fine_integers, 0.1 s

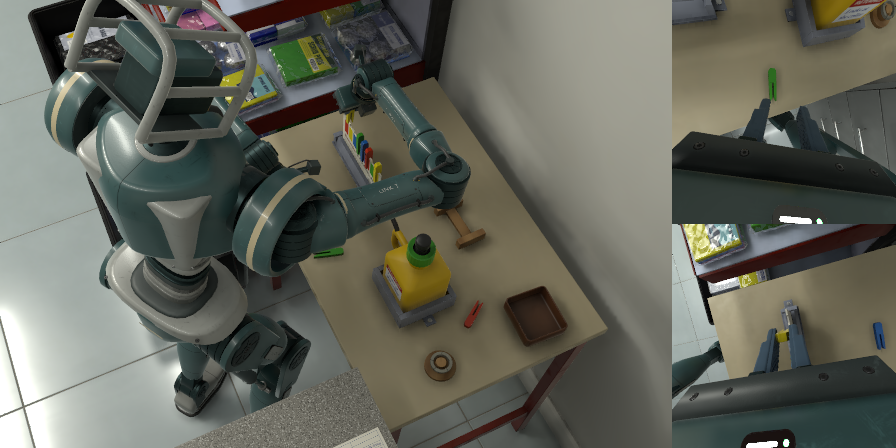R 520 -44 189, 19 37 -91, 86 -51 -3, 15. L 238 -120 127, 8 -47 -88, -85 -50 19, 36. Base. Camera -467 -661 1596, 43 29 -86, 57 -82 1
51995,-4430,18936,-24906,-14013,-5205,1472,23757,-11990,12715,23860,-12961,4328,3646,0,0,0

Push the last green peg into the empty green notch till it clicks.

52006,-4420,18997,-24899,-14013,-5206,0,23853,-12914,10048,25656,-12643,3783,3646,-17,11,0
